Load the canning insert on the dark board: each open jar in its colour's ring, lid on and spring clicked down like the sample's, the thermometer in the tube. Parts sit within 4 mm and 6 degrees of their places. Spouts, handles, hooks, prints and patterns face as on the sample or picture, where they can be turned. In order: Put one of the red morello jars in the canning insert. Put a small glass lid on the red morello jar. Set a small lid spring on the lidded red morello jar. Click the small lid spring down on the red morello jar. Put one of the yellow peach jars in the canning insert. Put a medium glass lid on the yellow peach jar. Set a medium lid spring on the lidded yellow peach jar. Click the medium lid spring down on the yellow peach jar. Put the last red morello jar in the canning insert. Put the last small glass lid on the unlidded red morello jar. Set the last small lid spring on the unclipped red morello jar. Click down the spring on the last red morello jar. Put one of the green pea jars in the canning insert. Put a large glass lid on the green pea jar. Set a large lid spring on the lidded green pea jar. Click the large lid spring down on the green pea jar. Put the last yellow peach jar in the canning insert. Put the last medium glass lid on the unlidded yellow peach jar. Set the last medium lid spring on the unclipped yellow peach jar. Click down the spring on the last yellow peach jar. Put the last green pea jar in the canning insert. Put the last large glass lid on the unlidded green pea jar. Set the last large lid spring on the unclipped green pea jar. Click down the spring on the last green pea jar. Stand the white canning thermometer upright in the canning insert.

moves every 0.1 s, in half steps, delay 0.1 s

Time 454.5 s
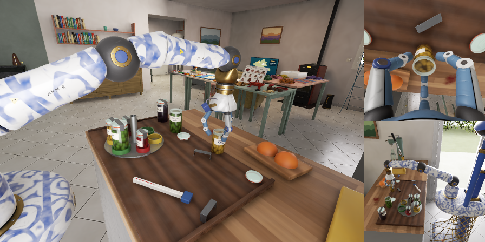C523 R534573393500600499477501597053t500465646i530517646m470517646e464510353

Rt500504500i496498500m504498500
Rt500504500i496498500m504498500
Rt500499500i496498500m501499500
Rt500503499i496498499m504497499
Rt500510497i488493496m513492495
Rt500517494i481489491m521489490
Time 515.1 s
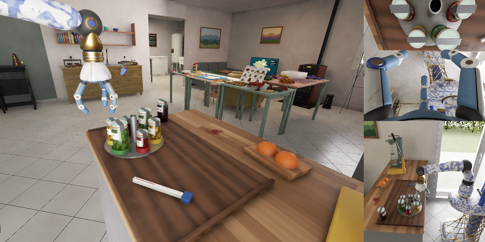C523 R431551394499600500512500401077t500454647i540524647m460523647e372480340

hold
R516500486500498500500t500501500i499499500m501499500
R536500470500496500500t500507500i494496500m506497500
R558498454500494500500t500512500i490494500m510494500
R572498442500492500500t500512500i490494500m510494500
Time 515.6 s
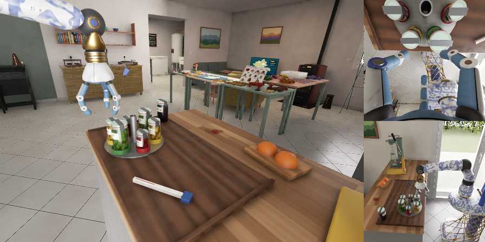C523 R438551388499600500515500401065t500460647i535520647m464521647e375479339

R578500434500490500500
R580500434500490500500t500503499i496498499m504498499
R580500434500490500500t500502500i498499500m502499500
R580498434500490498500i498499500m502499500
R578498436500490498500t500502500i497498500m503498500e546508496
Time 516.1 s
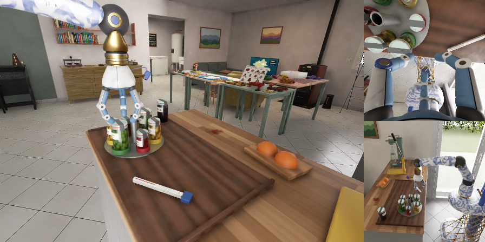C523 R458551372499600500523501403049t500468646i528517647m471517647e386478336

R578500436498490500500t500501500i499500500m501500500
R578504436498492500500t500503499i497498499m503498499
R578508436500492498500t500501500i499499500m501499500
R574524438500492498500t500502499i497498499m503498499
R568544444500492500500t500501500
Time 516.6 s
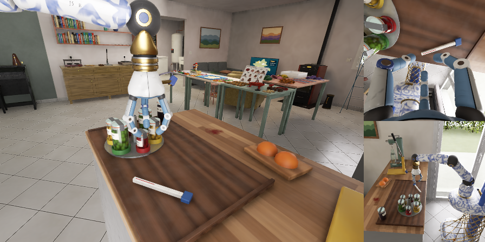C523 R482553353499600500532500405043t500471646i525515646m474515646e405482333

R564560448500492500500t500500501i501500500m500500501
R560566450500492498500t500499501m499501501
R556566452500494498500
R556566454500494498500
R550558460500494498500
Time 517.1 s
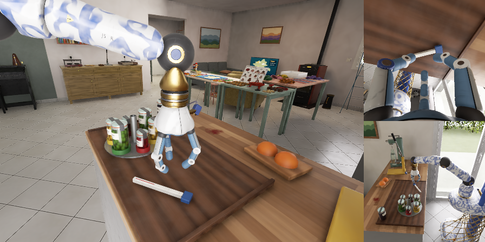C523 R497569341499600499538500408043t500470647i526514646m475515647e418490332

R538544468502496498500
R518524482
R506506494500498498500
hold
R498498502500500500500
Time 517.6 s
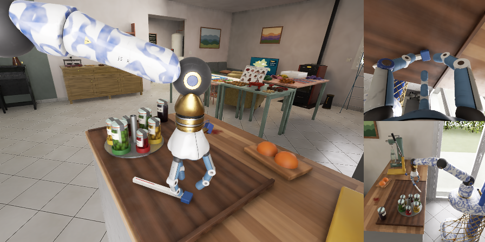C523 R504577336500600500541500409043t500470647i526514646m475515647e426496330

hold
hold
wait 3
R500518500e502512508
R500536498
R502538498
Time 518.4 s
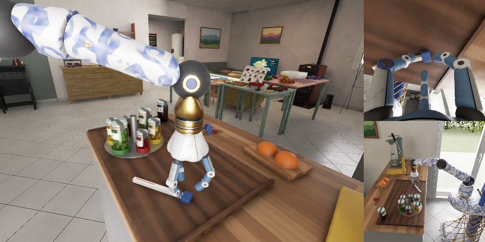C523 R504581336500600500541500409043t500470647i526514646m475515647e426498331

R500530500t500503500i498500501m502498500
R500520500t500505500i497498501m504497500
R500510500t500505500i496498500m504497500
Rt500505500i495497500m505498500
Rt500505500i495497500m505498500
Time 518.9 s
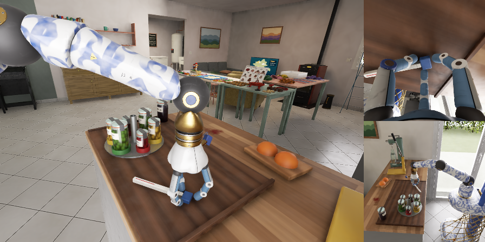C523 R504586336500600500541500409035t500475647i523513647m478512647e427500331

R500500500t500505500i495498500m505498500
Rt500505500i495497500m505497500
Rt500502499i496498499m503498499
Rt500506497i491495496m508495496
Rt500510495i486492493m513492493
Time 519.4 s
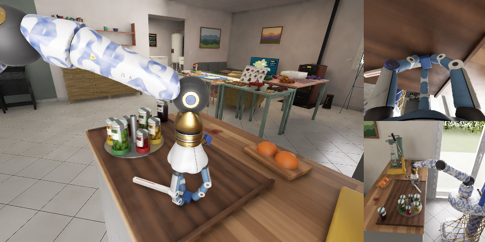C523 R504586336500600500541500409026t500479647i519511647m482510647e427500331

Rt500511495i486492492m514492492
R500498500
R498488500m513493493
R498476500502498496500
R494458504506492490500m513494494
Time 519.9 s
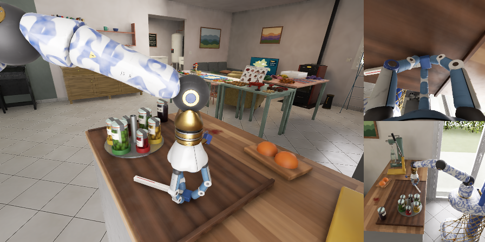C523 R504584336500600500541500409024t500480646i518510646m483510646e427500331

R488440512512486482500
R480432524514484478500
R472430532514482476500
R466428542514480474500
R462428548512480472500
